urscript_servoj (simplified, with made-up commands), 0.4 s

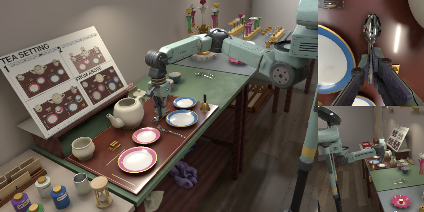R joints 24 101 -87 99 -79 91 -12, 689 228 35, 0 0 -100, 100 -5 0, 5. Torso joints 544. Base. Camera 120 1090 643, 49 -72 -49, -85 -51 -9
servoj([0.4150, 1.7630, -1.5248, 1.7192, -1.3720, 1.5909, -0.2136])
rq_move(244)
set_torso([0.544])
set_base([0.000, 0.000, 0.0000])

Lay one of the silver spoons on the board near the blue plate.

servoj([0.4152, 1.7545, -1.5354, 1.7251, -1.3833, 1.5813, -0.2105])
rq_move(223)
set_base([0.000, 0.000, -0.0001])
